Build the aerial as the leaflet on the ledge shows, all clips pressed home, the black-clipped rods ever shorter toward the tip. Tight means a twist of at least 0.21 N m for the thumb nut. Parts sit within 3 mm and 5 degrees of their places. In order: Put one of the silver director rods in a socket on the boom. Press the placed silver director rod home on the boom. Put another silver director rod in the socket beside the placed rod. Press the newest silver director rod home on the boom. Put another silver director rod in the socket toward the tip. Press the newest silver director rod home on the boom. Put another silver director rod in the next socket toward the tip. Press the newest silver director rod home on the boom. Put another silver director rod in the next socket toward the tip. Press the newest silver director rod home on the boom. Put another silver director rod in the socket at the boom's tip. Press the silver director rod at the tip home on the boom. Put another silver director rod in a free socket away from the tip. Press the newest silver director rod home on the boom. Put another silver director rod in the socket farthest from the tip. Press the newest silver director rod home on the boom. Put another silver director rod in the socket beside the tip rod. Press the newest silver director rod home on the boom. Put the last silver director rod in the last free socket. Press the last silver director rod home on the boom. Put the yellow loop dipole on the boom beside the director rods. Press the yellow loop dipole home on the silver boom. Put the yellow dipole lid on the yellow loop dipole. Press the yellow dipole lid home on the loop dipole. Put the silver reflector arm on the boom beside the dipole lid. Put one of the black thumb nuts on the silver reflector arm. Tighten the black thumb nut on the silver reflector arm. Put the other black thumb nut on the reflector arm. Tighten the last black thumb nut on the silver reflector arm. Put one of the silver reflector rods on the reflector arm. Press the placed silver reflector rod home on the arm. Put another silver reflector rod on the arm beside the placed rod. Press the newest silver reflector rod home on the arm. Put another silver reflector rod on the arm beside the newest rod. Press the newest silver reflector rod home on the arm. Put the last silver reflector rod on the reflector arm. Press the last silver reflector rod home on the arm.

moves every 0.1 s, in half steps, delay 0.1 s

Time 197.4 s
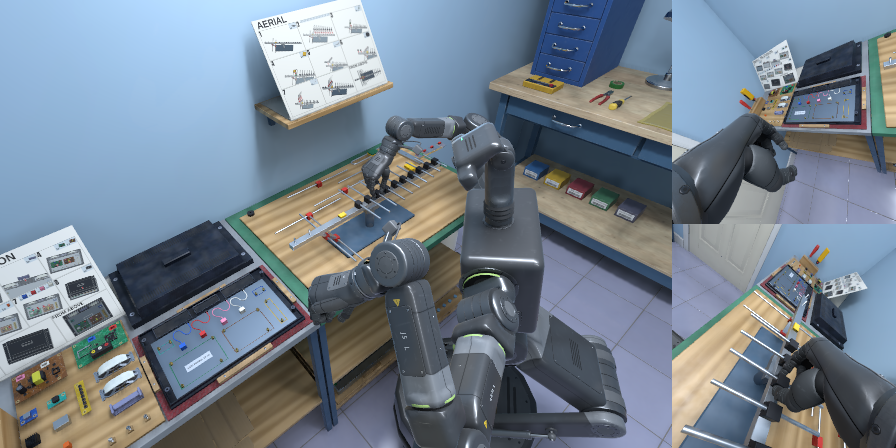C541 R521696515499600500420500440007t515531624i516560625m507546563r490543556l478542551e608668560 L486653362490599503597510479015t515474624i516432625m506456574r490460566l478460560e531660300

R500486500t500498500i500502500
R500478500t500498500i500503500
R500474500t500495500i500505500m500498503r500498504l501498502
R498476498498500504500t500499500i499502500m500499503r500499503l500499503
R492482494494500508500m500498507r500498506l501498506
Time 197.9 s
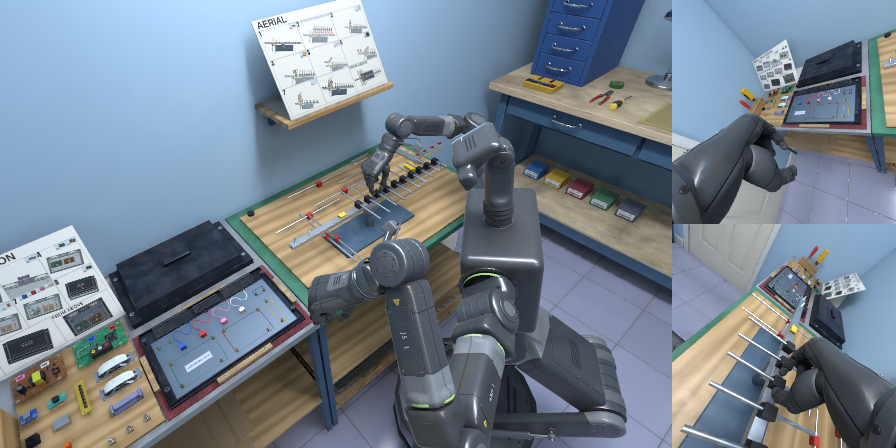C541 R521693515500600500420500440012t515528624i516565626m507545563r490543557l478541552e607667560 L486653362490599503597510480015t515474624i516432625m506456574r490460566l478460560e531660300

R488490492490500512500m500498505r500499504
R488496492490500512500m500498504r500500504l500500503
R490500494490500512500m499500502r500500502l500500502
R494504496m499500502r500500502
R498508498m500500502r500500502
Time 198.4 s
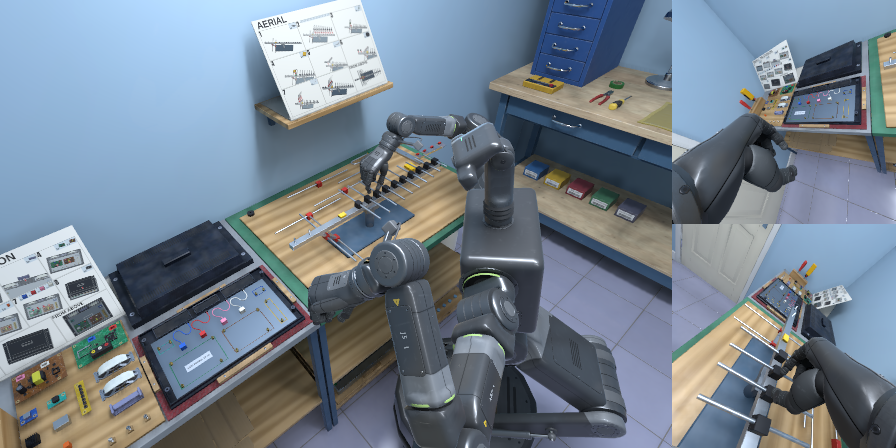C541 R518691513490599493421488440011t515528624i515566626m507542570r490541563l478540558e609668560 L486653362490599503597510479015t515474624i516432625m506456574r490460566l478460560e531660300

R500512498m500500502r500500502l500500501
R498518498m500501502r500499501
R496524500t500501500r500499501
R496532500m500501501
R496538496m500501501
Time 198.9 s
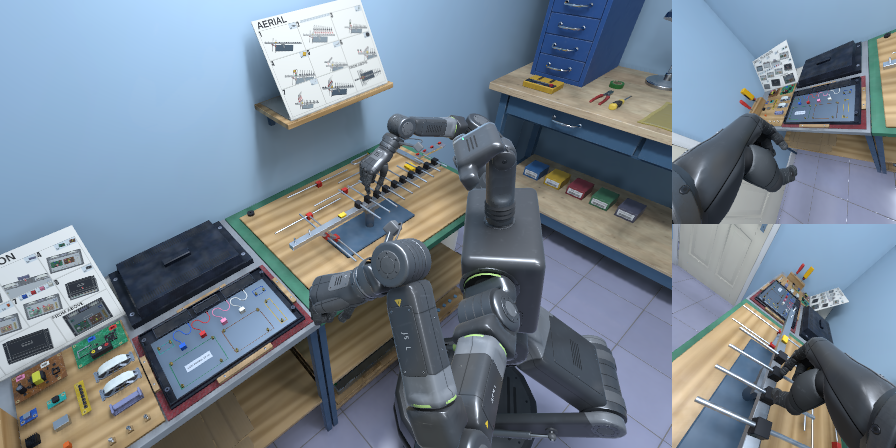C541 R518691513489599493421486440011t515528624i515566626m506542573r490540566l478539559e610668560 L486653362490599503597511479015t515474624i516432625m506456574r490460566l478460560e531660300

R496542492
R496542498
R496542506
R492542506t502501502
R486542503t501500502
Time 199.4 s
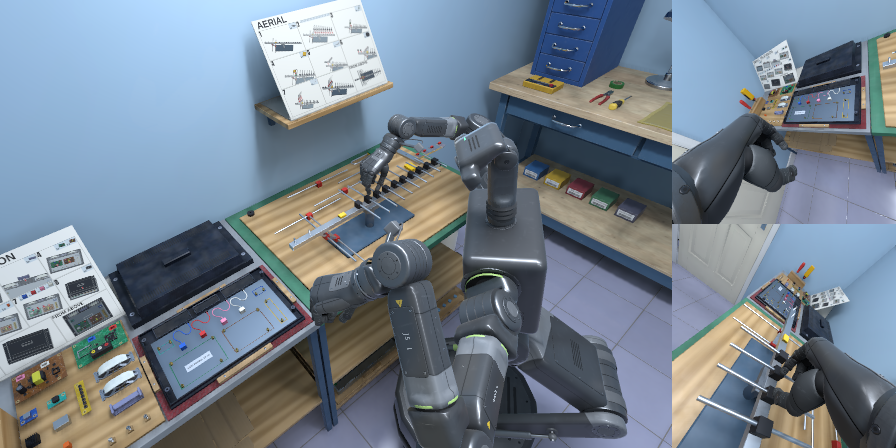C541 R518692513489599493421487441010t514529623i515566626m506543574r490540566l478539559e609668560 L486653362490599503597511479015t515474624i516432625m506456574r490460566l478460560e531660300

R486542499t500500502
hold
Rt497502501
Rt497503501
R496542500t496504501
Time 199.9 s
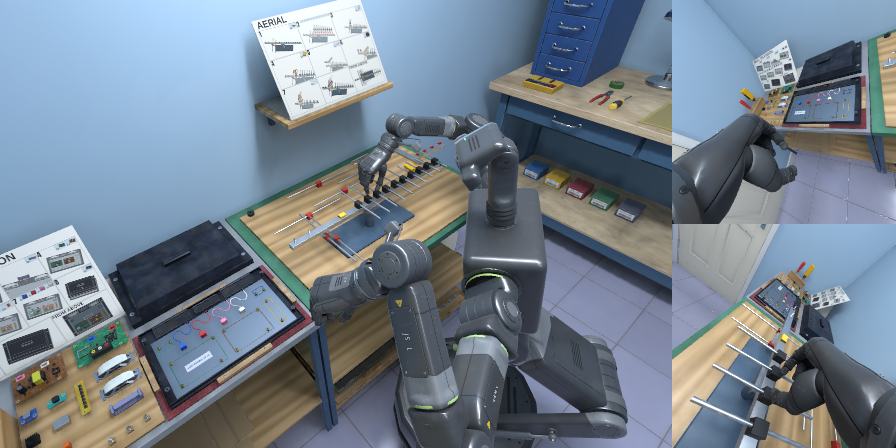C541 R517691513490599493421488440013t518526625i515566626m506543574r490540566l478539559e608668560 L486653362490599503597511479015t515474624i516432625m506456574r490460566l478460560e530660300

R500532498
R506518498t496505500
R504500498
R500484500496500504500t498503499
R498470498t498499499i500503500
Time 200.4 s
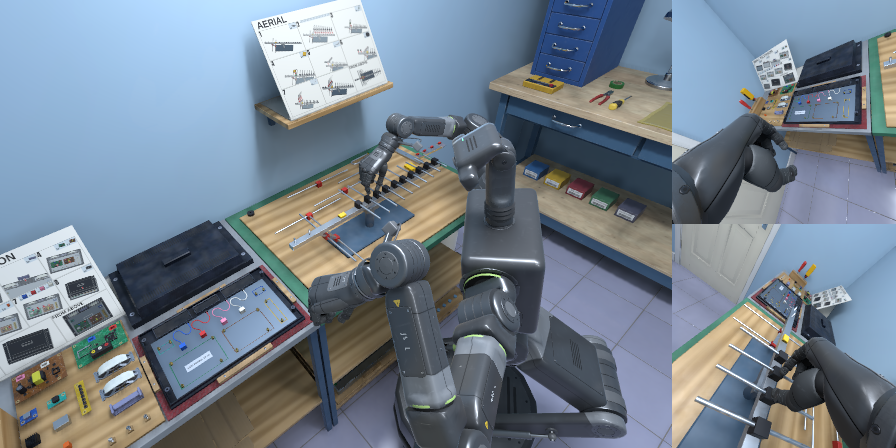C541 R518691513491599493421489440011t514529626i515566626m506543574r490540566l478539559e608668560 L486653362490599503597510480015t515474624i516432625m506456574r490460566l478460560e530660300

R500466498t501496499e496486498
R502472498t502496500e498486498 Le508496498
R504478502t502497500 Le496502502
hold
R500494502
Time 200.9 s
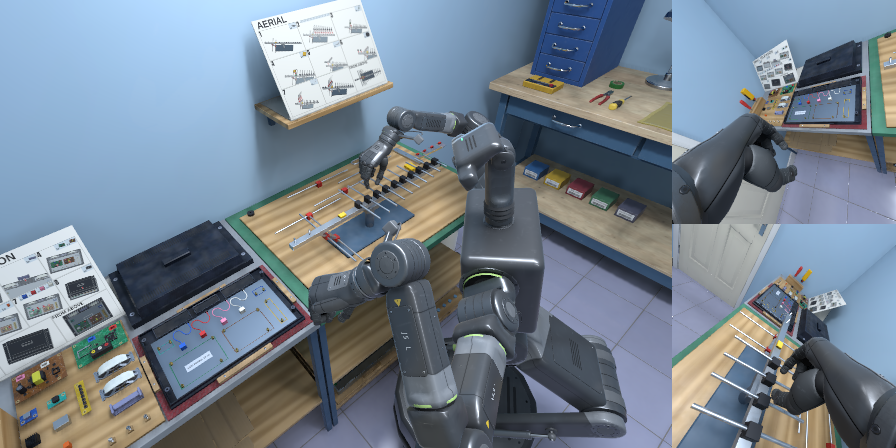C541 R518684513489599492421486440014t515526625i515568626m506543574r490540566l478539559e608666560 L486653362490599503597511480015t515474624i516432625m506456574r490460566l478460560e531660300

hold
hold
hold
Rt500496501i500506501m500500504
Rt500485502i500518502m499503521
Rt500472501i503528501m498523542
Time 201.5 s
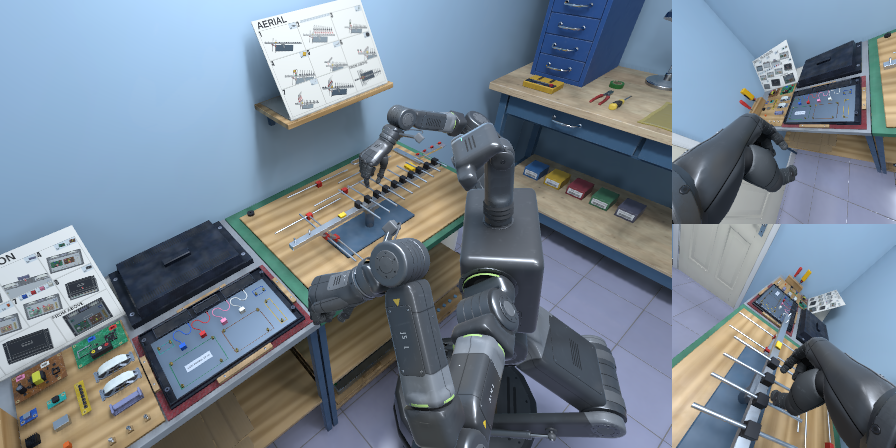C541 R518684513489599492421486440020t515523625i515572627m506543577r490540566l478539559e608666560 L486653362490599503597510479015t515474624i516432625m506456574r490460566l478460560e530660300

Rt500469498i506526498m498552544
Rt500478496i506519496m501557526
Ri506510498m502536506
Rm502516499
hold
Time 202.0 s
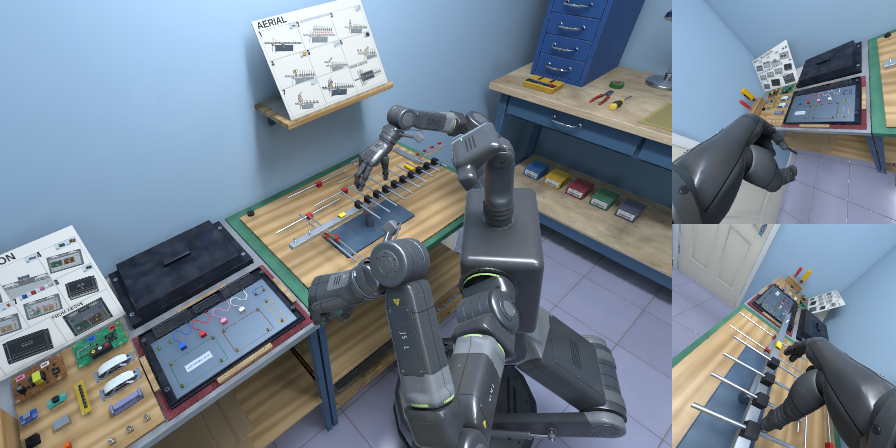C541 R518684513489599492421486440096t515489623i523605624m506602625r490540566l478539559e608666560 L486653362490599503597510479015t515474624i516432625m506456574r490460566l478460560e530661300

hold
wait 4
R500498502t500503501i500498501m500499500
R494490508500504500500t500511501i500490501m500493500
R489482518500508500500t500516501i500485501m500488500
R479486537500514500500t500513500i500488500m500487500
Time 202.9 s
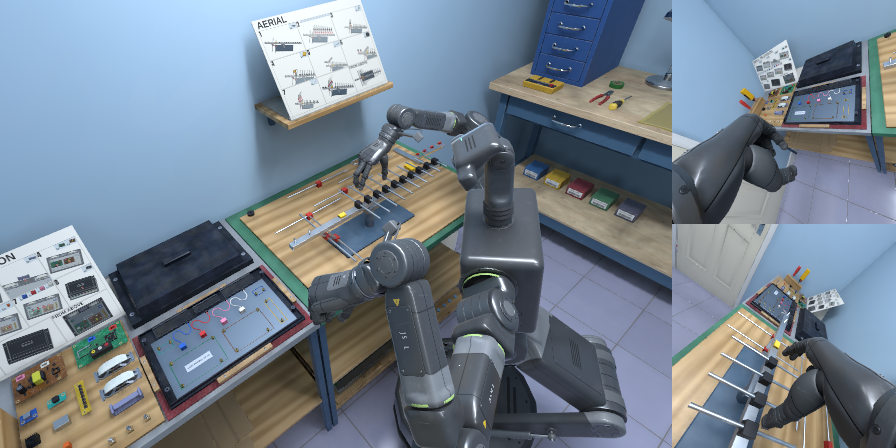C541 R517683514489599492420486442089t515495624i524598626m506601625r490540566l478539559e608666560 L486653362490599503597510479015t515474624i516432625m506456574r490460566l478460560e530661300

R472496555502522500500t500511500i500489500m500488500
R463508571502528498500t500512500i500488500m500488500
R459516582502532498500t500507500i500489500m500488500
R459526590502536498500t500505500i500495500m500495500
R462532594502538498500t500503500i500497500m500495500
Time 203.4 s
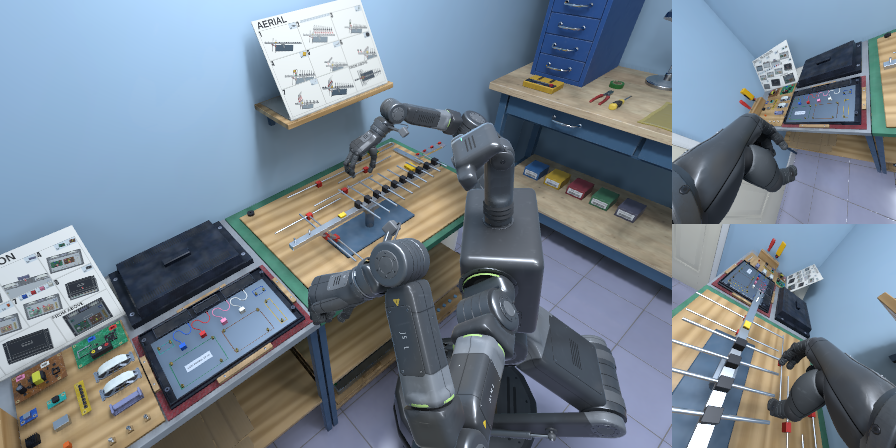C541 R508684531489599495408488462053t515513624i524579625m506581625r490540566l478539559e606665560 L486653362490599503597510479015t515474624i516432625m506456574r490460566l478460560e530661300

R468540595502538496500m500499500
R477546593502536496500t501500500m500498500
R487548593502536496500t501502500i500498500m500499500
R495550592502536496500t501508499i499496499m500496499r500500498l501500499e508506502
R504550594500536496500t500501500i500501500m500499500r499500500l501500500e508504500
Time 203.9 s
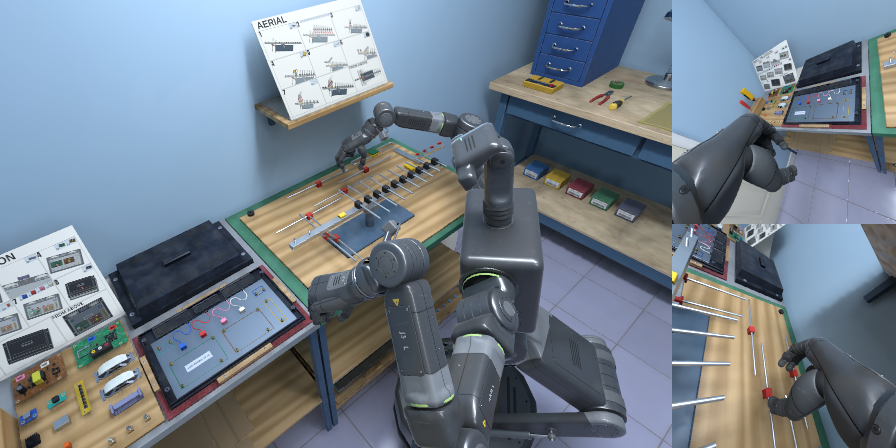C541 R501696556492600499400492494047t515516624i524577625m506578625r490540566l478539559e604667560 L486653362490599503597510479015t515474624i516432625m506456574r490460566l478460560e530661300

R508546596500536498500i500502500r500500501e508506500
R514546598502538496500r500500501e506508500
R518542597502538496500e502504502
R522538597500538498500
R524530597500536498500
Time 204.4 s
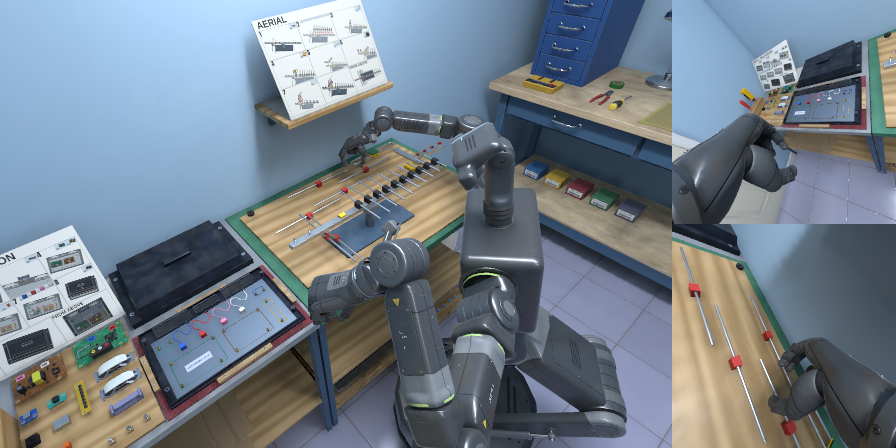C541 R504708582496600501404496528046t515516624i524578625m506577625r490540566l479539559e605669560 L486653363490599503597510480015t515474624i516432625m506456574r490460566l478460560e530661300

R530526599500536498500
R534522599500536498500
R540516597500536498500
R544512594500534498500
R545506586500530498500
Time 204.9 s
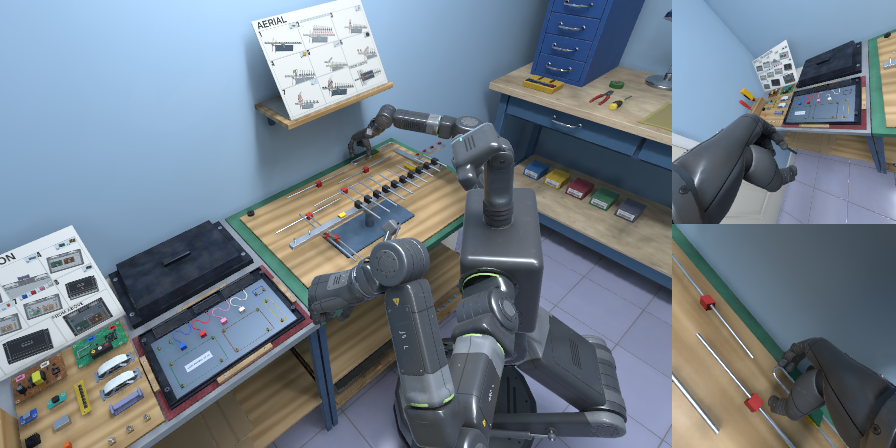C541 R512715608498600501418498557046t515516624i524578625m506577625r490540566l479539559e604670561 L486653363490599503597510479015t515474624i516432625m506456574r490460566l478460560e530661300

R547502580500528498500
R543500570500526498500
R538502559500522498500
R532504547502516498500e492494498
R525504535502512500500
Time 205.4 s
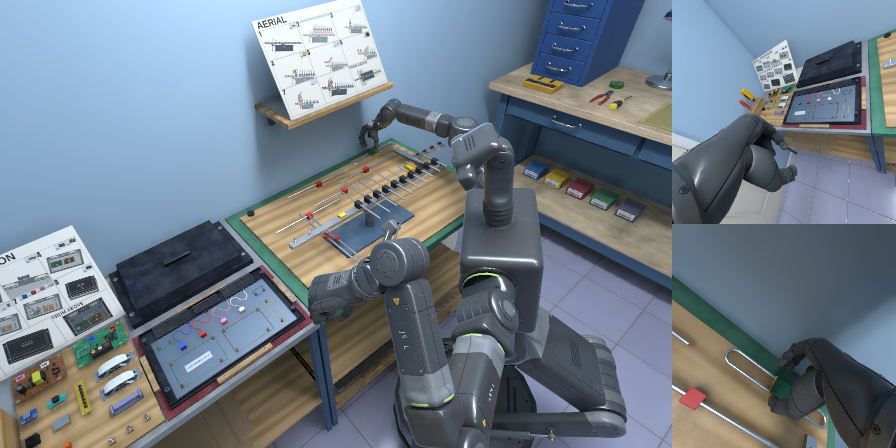C541 R523717628500600500434500575046t515516624i524578625m506577625r490540566l479539559e601670561 L486653363490599503597510479015t515474624i516432625m506456574r490460566l478460560e530661300

R517504521
R510508512500504500500
R504506504
hold
hold
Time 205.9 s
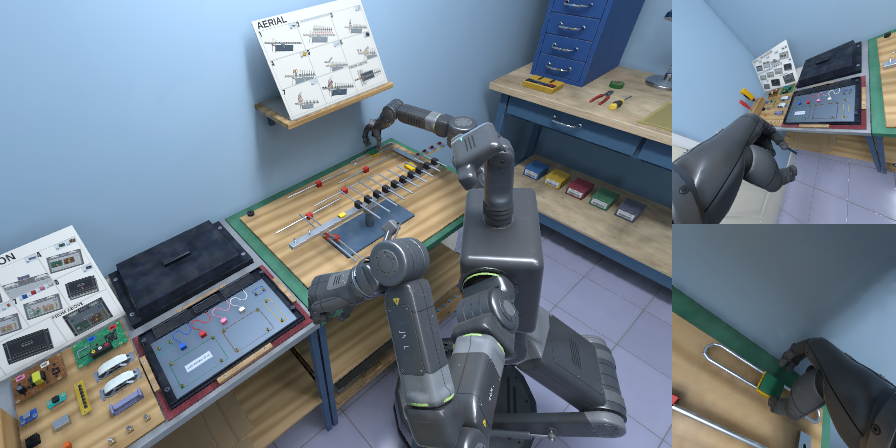C541 R526719632500600500437500578046t515516624i524578625m506577625r490540566l479539559e599670561 L486653363490599503597510479015t515474624i516432625m506456574r490460566l478460560e530661300

hold
hold
hold
R500494498
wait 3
R504508498
R504518498500502500500
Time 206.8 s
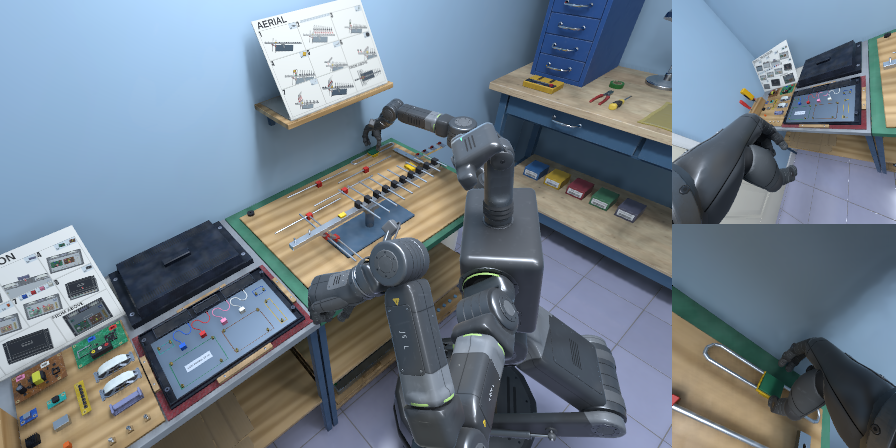C541 R526718632500600500437500578046t515516624i524578625m506577625r490540566l479539559e599670561 L486653363490599503597510479015t515474624i516432625m506456574r490460566l478460560e530661300

R504524498
R502522498
R502520498
R502516498t500503500i500498500m500498500
R500512498t500505500i500495500m500495500
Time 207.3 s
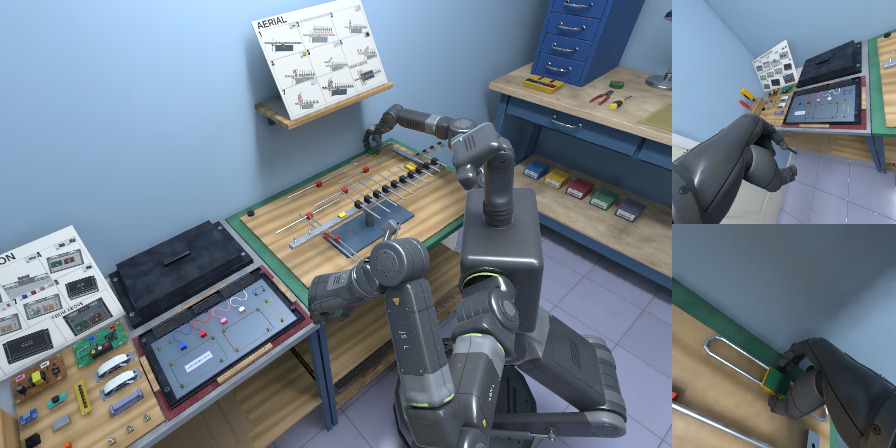C541 R527724632500600500438500578046t515516624i524578625m506577625r490540566l479539559e600672561 L486653363490599503597510479015t515474624i516432625m506456574r490460566l478460560e530661300

R500510498t500505500
Rt500504500i500495500m500495500
R500500498t500504500i500496500m500495500
Rt500504500i500496500m500495500
Rt500499500i500495500m500501500
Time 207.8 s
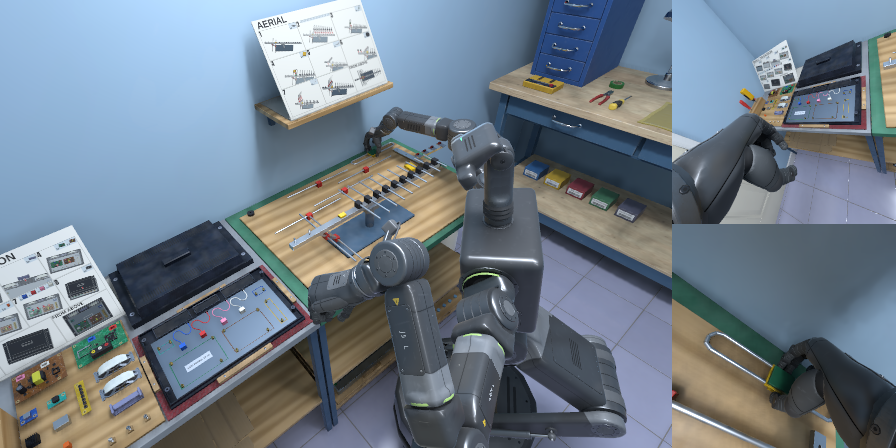C541 R527727632500600500438500578034t515522625i524571625m506570625r490540566l479539559e600672561 L486653363490599503597510479015t515474624i516432625m506456574r490460566l478460560e530661300

Rt500503500i500499500m500499500
Rt500509498i500498499m500497499r500500498l500500499
Rt501515497i499496499m500494498r500500497l500500497
R502492498i499495499m500494498r500500497
R500486496t501513497i499493499m500493498r500500497l501500497
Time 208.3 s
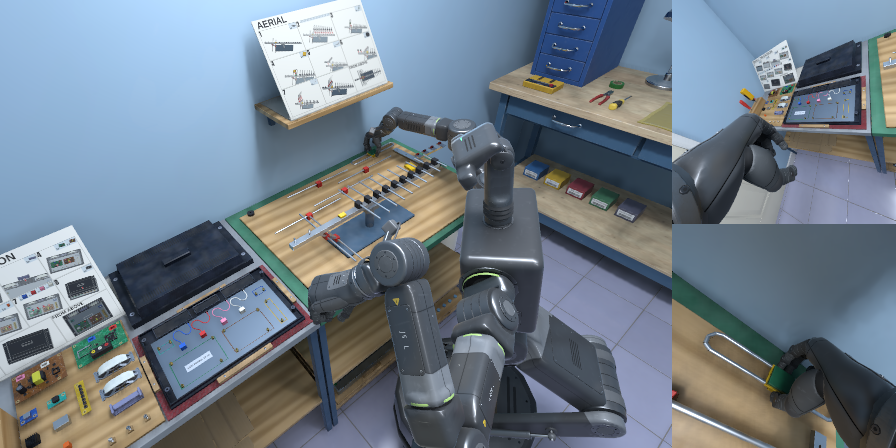C541 R527727632500600500438500578032t515523624i524570625m506570625r490540564l479540558e600672561 L486653363490599503597510479015t515474624i516432625m506456574r490460566l478460560e530661300

R498476492r500500497
R495470484500498500500r500500497l501501498
R491464472500496500500r500500497l500500498
R486462458500494500500
R480462445500490500500r500501497l500500498
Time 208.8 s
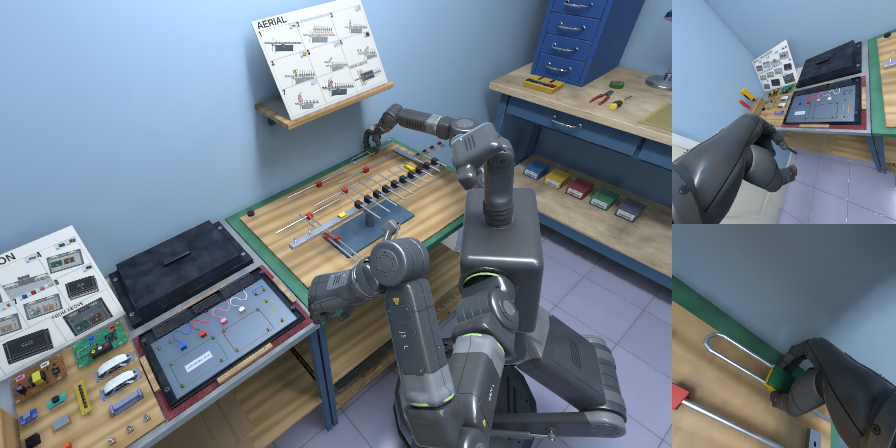C541 R526722629500600500437500577031t515523624i524570626m507570625r490540560l479540554e602671561 L486653363490599503597510479015t515474624i516432625m506456574r490460566l478460560e530661300

R475464433500488500500
R471464421500486500500
R469462409500484500500r500501499l500501499
R468462401500480500500
R468462397500478500500e512492500
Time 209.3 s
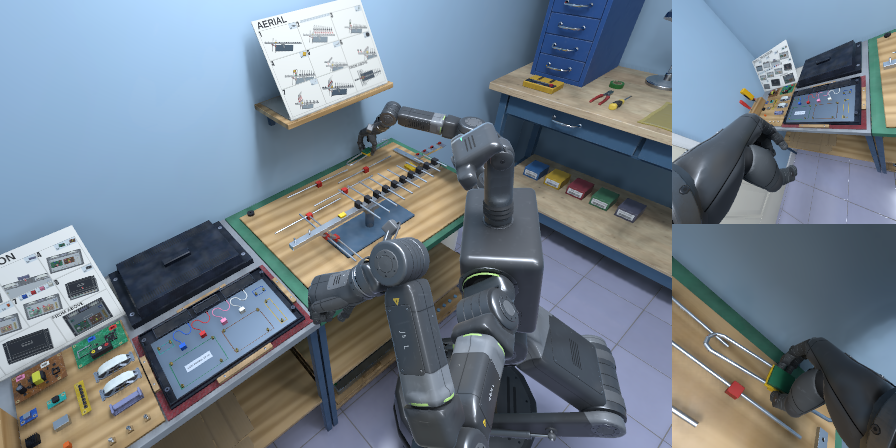C541 R519713611500600501428500570031t515523624i524570626m507570625r490541557l479540552e608671560 L486653363490599503597510479015t515474624i516432625m506456574r490460566l478460560e530661300

R468460395498476500500r499501499l500501499e506488502
R470454395498474500500
R476450397498472500500
R478442399500468500500
R484440403500466500500
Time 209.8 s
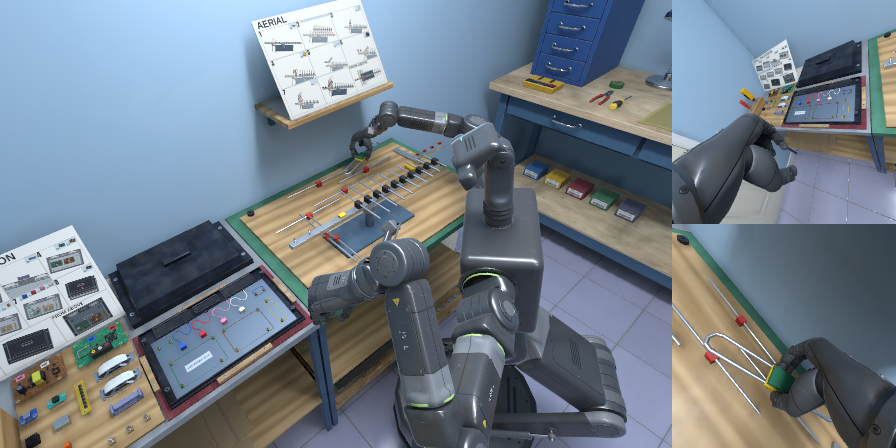C541 R511702583500600501415499552031t515523624i524570626m507570625r490542556l478542551e609669560 L486653363490599503597510479015t515474624i516432625m506456574r490460566l478460560e530661300

R488436402498464500500
R492436404498462500500
R494438406498462500500e484480497
R494444406498462500500e482478499
R492452404498460500500e478474497
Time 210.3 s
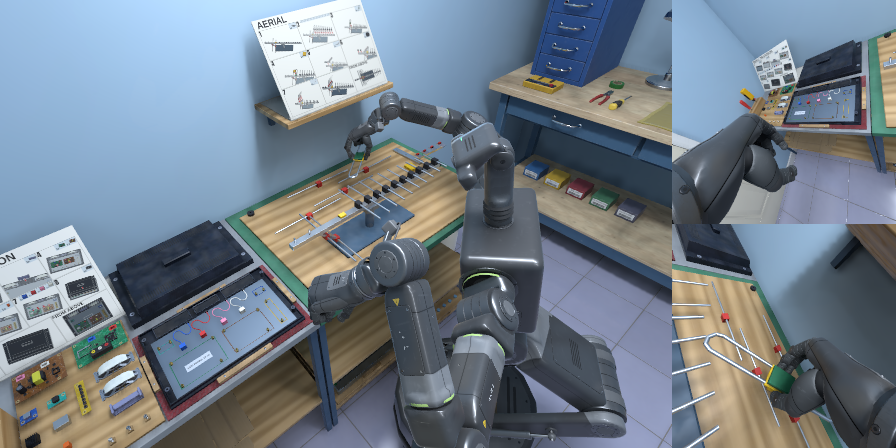C541 R508686558499600500402499522031t515523624i524570626m507570625r490542556l478542551e606665560 L486653362490599503597510479015t515474624i516432625m506456574r490460566l478460560e530661300

R488464400498460502500
R486476396500460502500
R482490395500460500500
R478500393498460500500
R472512391498460500500
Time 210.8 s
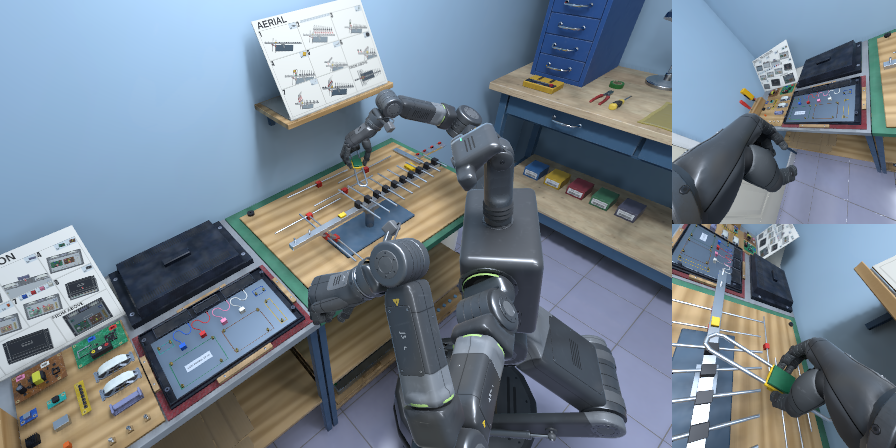C541 R505678531499600500401499485031t515523624i524570626m507570625r490542556l478542551e598659559 L486653362490599503597510479015t515474624i516432625m506456574r490460566l478460560e530661300

R468518395498462500500e442484490
R466522399498462500500e435484486
R464524407498464500500e435492486
R467530419498468500500e435498484
R471528433498474502500e445500484
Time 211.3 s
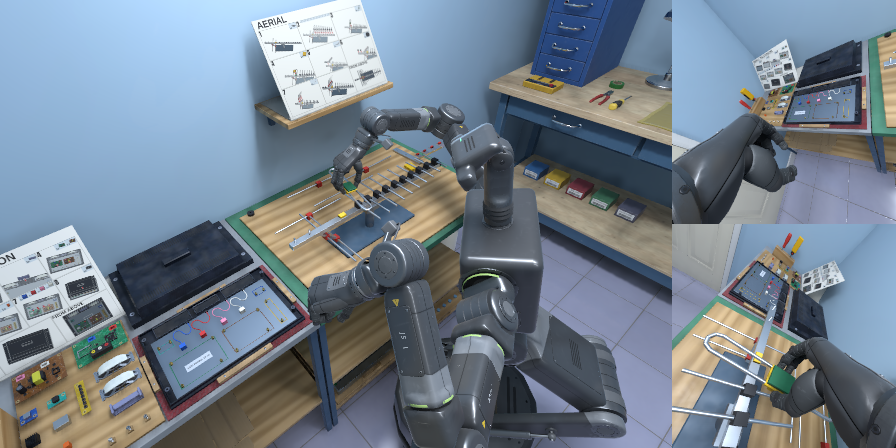C541 R497683504500600499412499452031t515523624i524570626m507570625r490542556l478542551e582656556 L486653362490599503597510480015t515474624i516432625m506456574r490460566l478460560e530661300

R478530451498480502500
R485528467500486502500
R491522482500492500500
R498514492
R500508498
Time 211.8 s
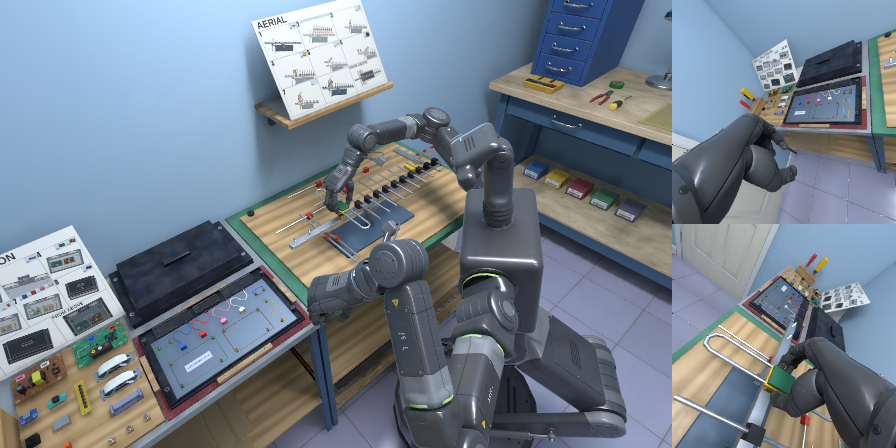C541 R491691492500600498422499438031t515523624i524570626m507570625r490542556l478542551e571657553 L485653362490599503597510479015t515474624i516432625m506456574r490460566l478460560e530661300

hold
R502500500
hold
hold
hold
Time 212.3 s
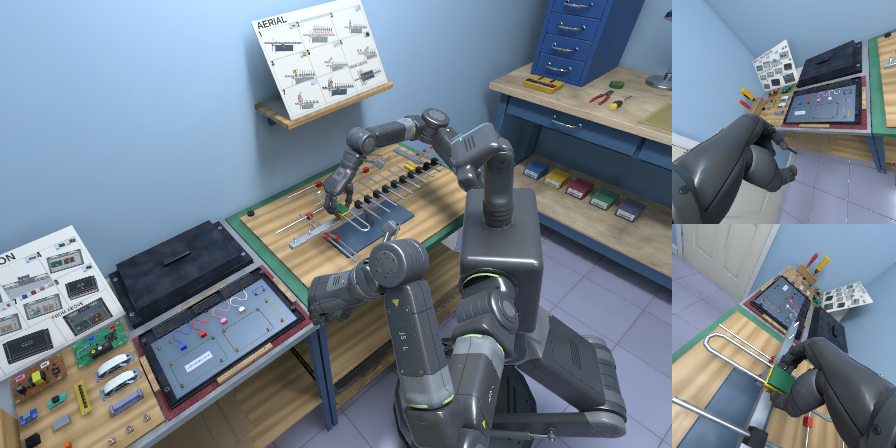C541 R491693491500600498422499438031t515523624i524570626m507570625r490542556l478542551e571658553 L485653362490599503597510479015t515474624i516432625m506456574r490460566l478460560e530661300

hold
hold
R504496504
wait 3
R506502502498500502500
R508506504498500504500
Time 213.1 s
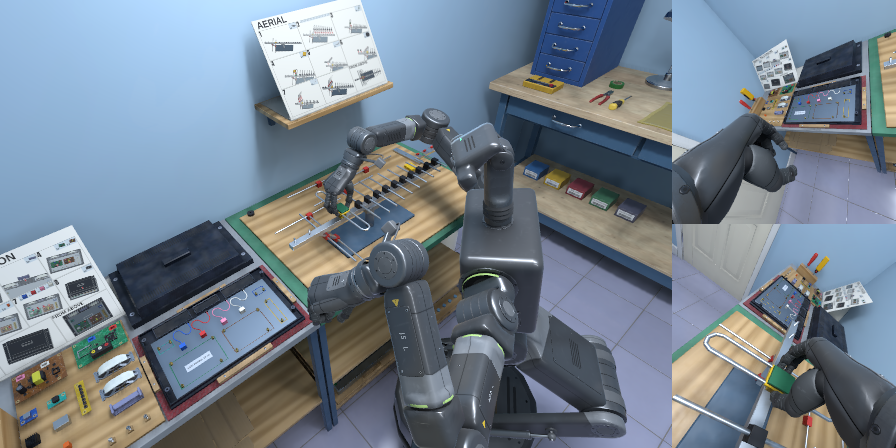C541 R491693492500600498422498438031t515523624i524570626m507570625r490542556l478542551e571658553 L485653362490599503597510479015t515474624i516432625m506456574r490460566l478460560e530661300

R506508504498500504500
R504508502
R502508500
R502508500
R502506500
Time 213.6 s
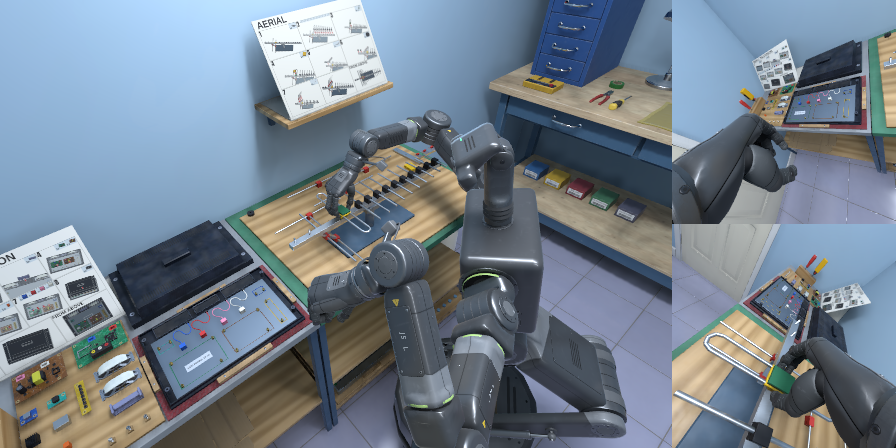C541 R491695492498600497422496438031t515523624i524570626m507570625r490542556l478542551e573660554 L485653362490599503597510479015t515474624i516432625m506456574r490460566l478460560e530661300

R502504502
R504504502
R504502502
Rt502512498m499493498r500501500
hold
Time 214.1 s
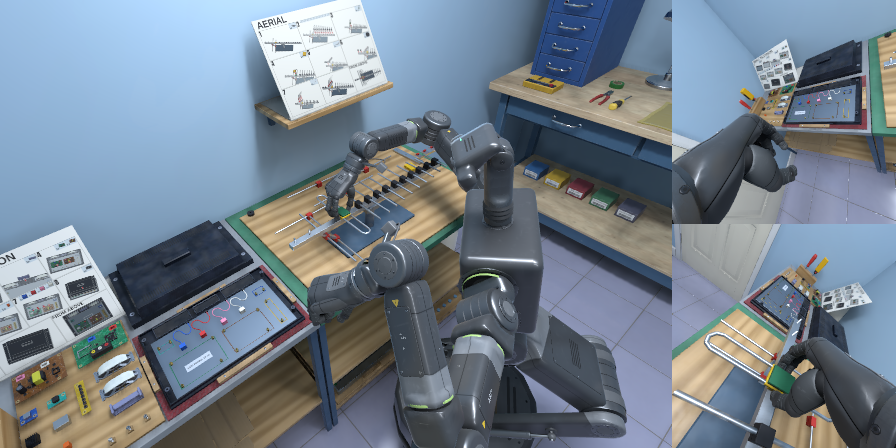C541 R491697492497600497422496438031t515524624i524570626m507570625r490542556l478542551e573660555 L485653362490599503597510480015t515474624i516432625m506456574r490460566l478460560e530661300

hold
R502500502t501506499i500496499m500496499
R502502502t499500500i500499500m501500500r500499500
R504500502t500499500i500501500m500501500
R504494502t500498500i500502500m500502500
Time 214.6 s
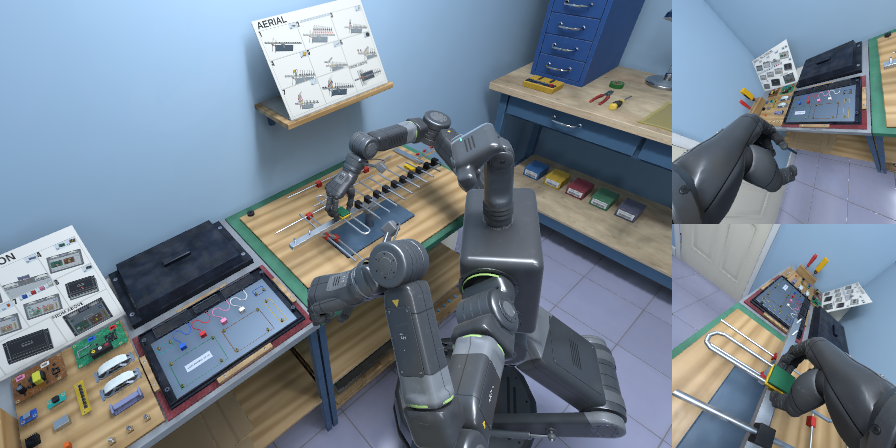C541 R491697492498600497422496438033t516523625i524571626m507571626r490542556l478542551e573660555 L485653362490599503597510479015t515474624i516432625m506456574r490460566l478460560e530661300

R502484502t500498500i500502500m500502500
R502476500t500500499i500499500m500499500
R502470498504500498500t500497500i500503500m500503500
R500472498506500496500r500499502l500499502
R500480498t500497500r500499503l500499503
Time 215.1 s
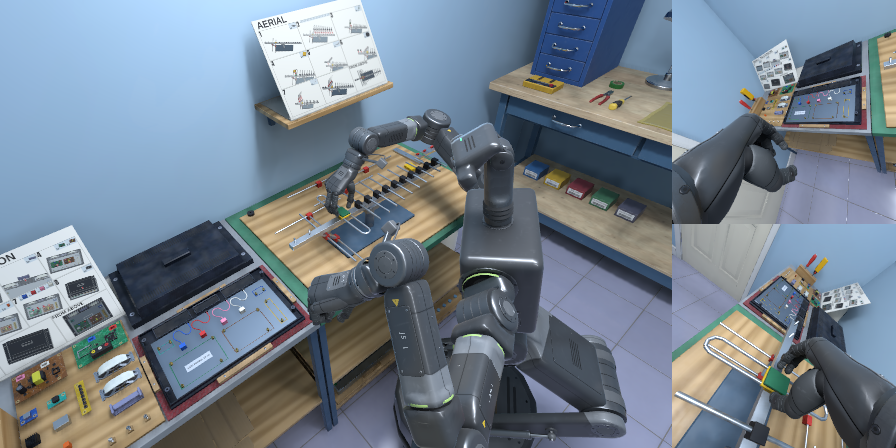C541 R491692492499600499422498438039t516520624i524574626m506574626r490542556l478542551e572659554 L486653362490599503597510479015t515474624i516432625m506456574r490460566l478460560e530661300

Rr500499507l501498506
Rl500499504
Rt499503500i500496499m500496499r500500506l501499505
Rt499504500i500494499m500494499
Rt500504500i500494500
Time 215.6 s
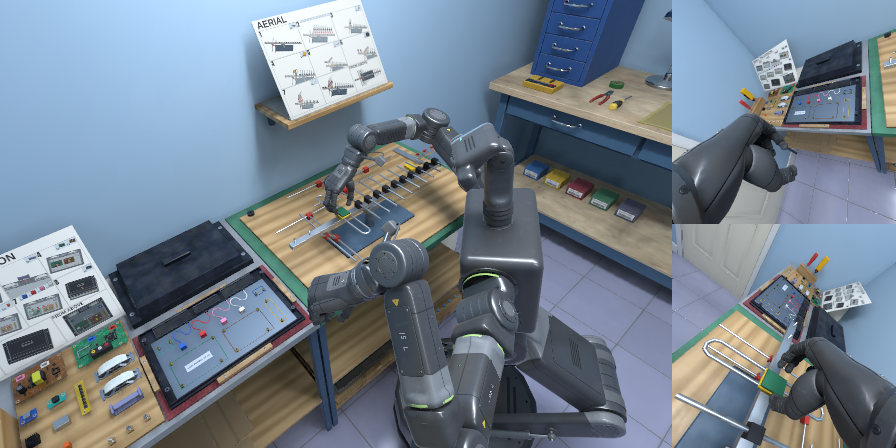C541 R491691492500600500422499438039t515520624i524574625m506574625r490540565l478539558e571657553 L486653362490599503597510479015t515474624i516432625m506456574r490460566l478460560e530661300

Rt500504500i500496500m500495500
Ri500496500m500496500
Rt500503500i500495500m500496500
Rt500503500m500496500
Rt500504500i500495500m500496500
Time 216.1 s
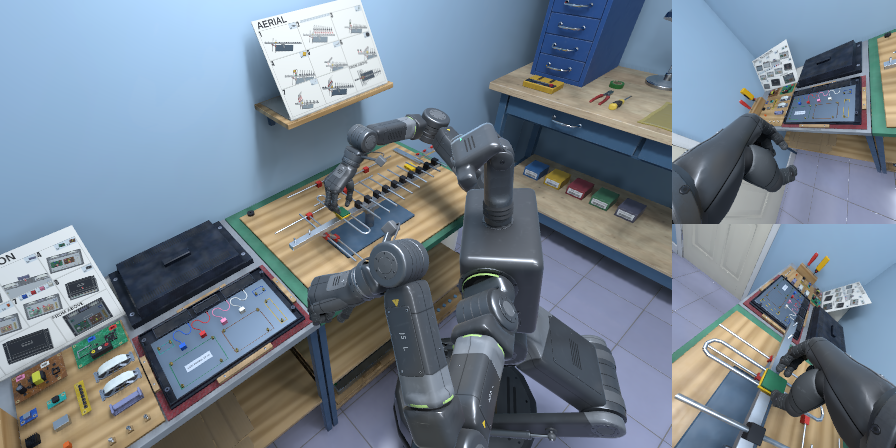C541 R491691492500600500422499438025t515526624i524565625m506566625r490541566l479539559e571657553 L485653362490599503597510479015t515474624i516432625m506456574r490460566l478460560e530661300

R502498500t500504500i500495500m500496500
Rt500504500i500495500m500496500
Rt500504500i500495500m500496500
Rt500504500i500496500m500496500
Rt500504500m500496500
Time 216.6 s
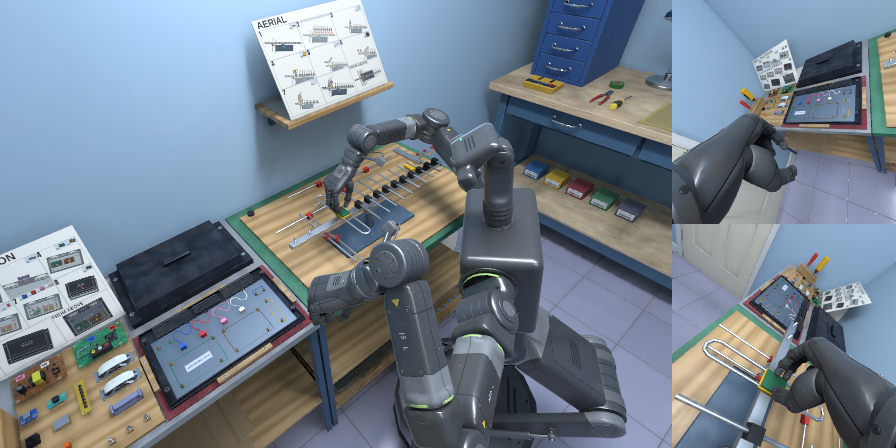C541 R491691492500600500422499438013t515531624i524558625m506560625r490541566l479539559e571657553 L485653362490599503597510479015t515474624i516432625m506456574r490460566l478460560e530661300

Rt500504500
Rt500504500
Rt500502500i499498500m500499500
Rt500506498i499496499m500497499r500500498l500500499
R502502500t500501500i500499500m500499500r500499500l500500501e502496500
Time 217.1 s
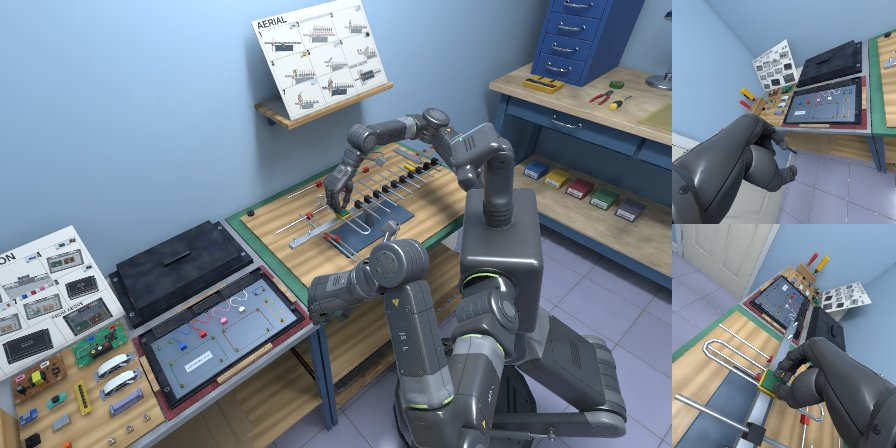C541 R491691492500600500422499438005t515536624i524556625m506556625r490541566l479539559e571657553 L485653362490599503597510479015t515474624i516432625m506456574r490460566l478460560e530661300

R502508500i500502500m500501500r500500501l500500501e502496500
R502512502
R502516502
R502520502
R500526502
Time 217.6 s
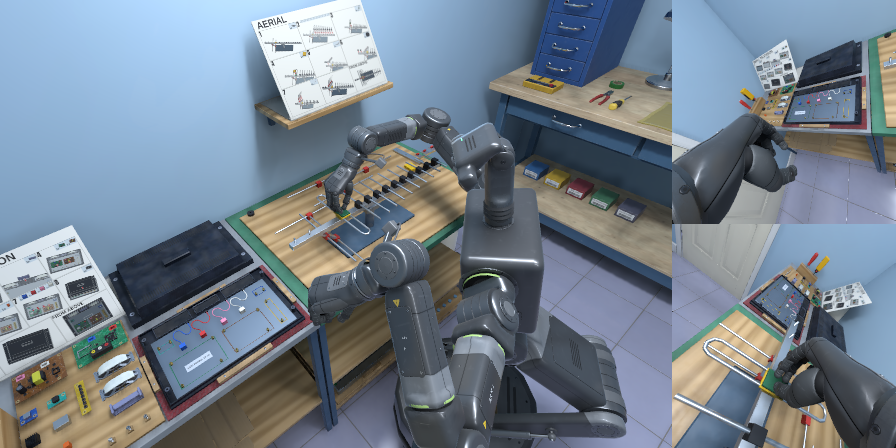C541 R491692492499600499422499438004t516537624i523556625m506556625r490540566l479539560e571657553 L486653362490599503597510479015t515474624i516432625m506456574r490460566l478460560e530661300

R500532500t500504499i500499500m500498500r500500499l500500499
R502536498t500508498i500496499m500496499r500500497l501500497
R502538502t501510497i499495498m499496498
R500536508r500500497l501500497
R492536506500500496500t502507498r500500497
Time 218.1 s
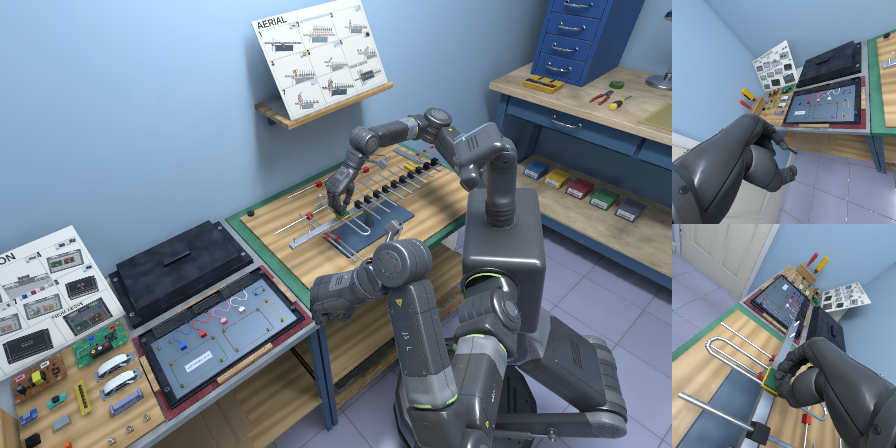C541 R492693492498600500422499438000t514541622i523552624m506553623r490540563l479539557e572658554 L487653362490599503597511479015t515474624i516432625m506456574r490460566l478460560e530661300

R484534501t501494503i501505502m501504502r500500502l500500502
Rr500500502
Rt498495502i501503501r500500502
Rr500500502l500500502
Rt497498501l500500501
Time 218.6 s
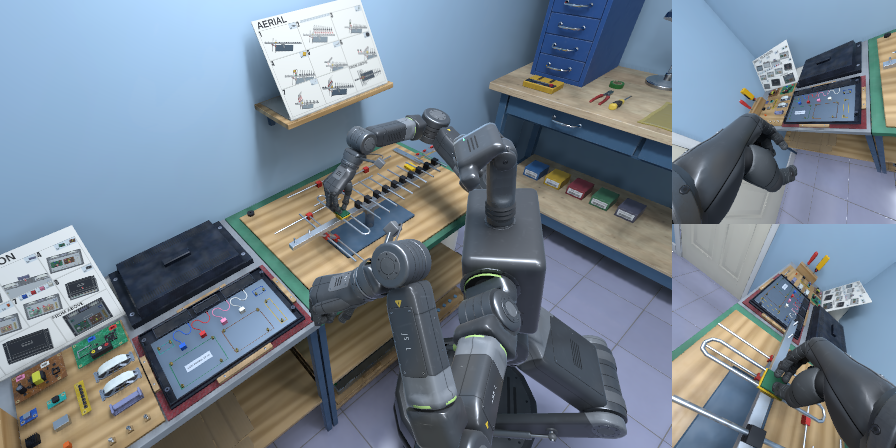C541 R490692492500600499422499438005t517536625i524556625m507556625r490540564l479539559e570658553 L486653362490599503597510480015t515474624i516432625m506456574r490460566l478460560e530661300

Rt497499501
R502526504
R508512502t496500500
R506494502
R504476504500500502500t497496500i500503500m500503500
R502460502t499490500i500508500m500508500
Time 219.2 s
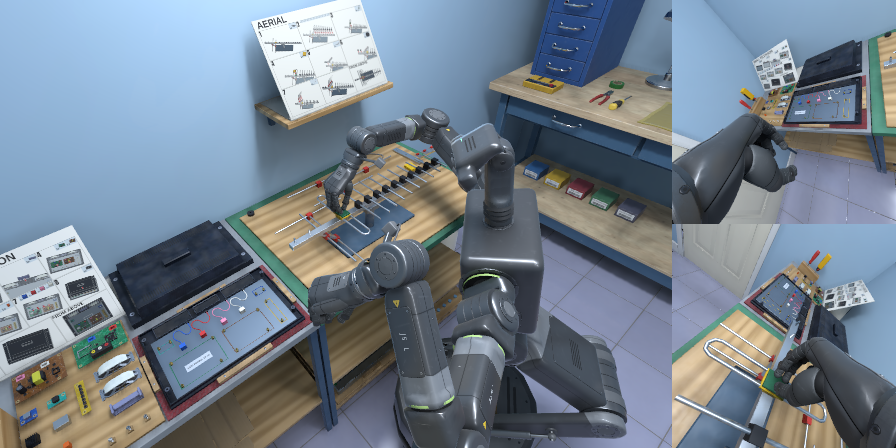C541 R491692492501600500422501438004t514537625i524556625m507556625r490540566l479539560e570657553 L486653362490599503597510480015t515474624i516432625m506456574r490460566l478460560e530661300

R504454500t502489499i500511500m500511500e498478496
R504460498e498478492
R502468500t502496500
R502482502
hold
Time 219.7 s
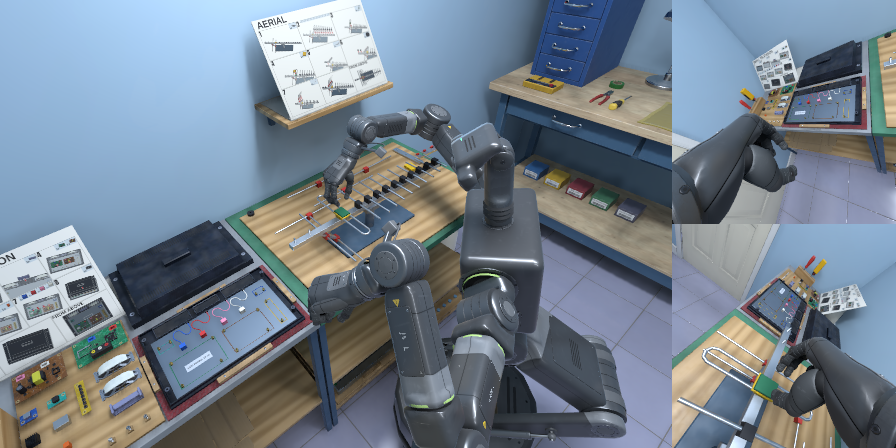C541 R491683492500600500422500438027t515525624i524567625m507568625r490540566l479539560e570653552 L486653362490599503597510480015t515474624i516432625m506456574r490460566l478460560e530661300

hold
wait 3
R502502500
hold
hold
hold
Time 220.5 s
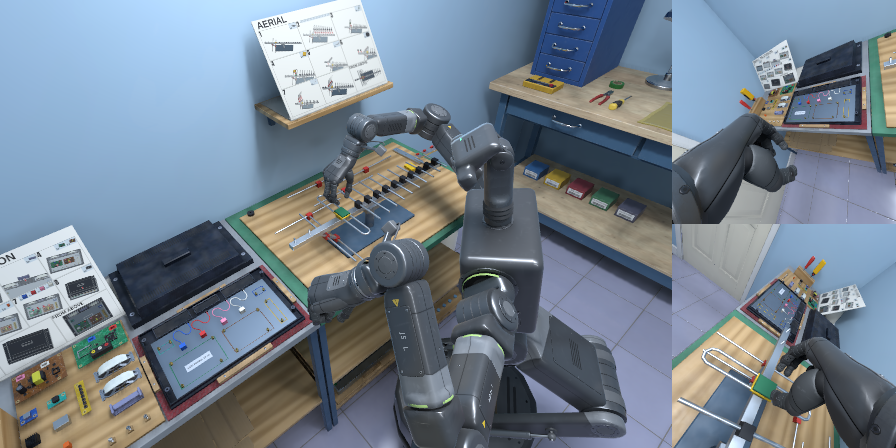C541 R491682492500600500422500438028t515525624i524568625m507568625r490540566l479539560e570653552 L486653362490599503597510479015t515474624i516432625m506456574r490460566l478460560e530661300

R502498502 B499498498
B496492493
B492483485
B487474477
B483466469
